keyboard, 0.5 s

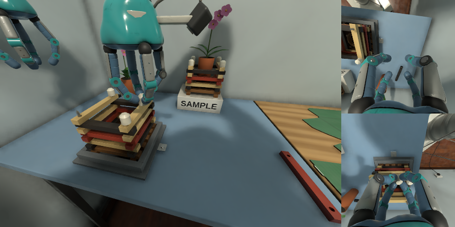R -51 86 193, -1 100 0, -85 0 -53, 11, tips 0 -11 122, 13 0 122, 0 13 123, -12 0 122. L -304 40 275, -1 100 0, -78 0 -62, 44, tips 0 29 124, 28 0 123, 0 -28 123, -28 0 123. Base. Head -27 33. Camera 245, 0 54 84, 100 0 0

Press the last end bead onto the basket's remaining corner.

R> a106 r15 s3 x11
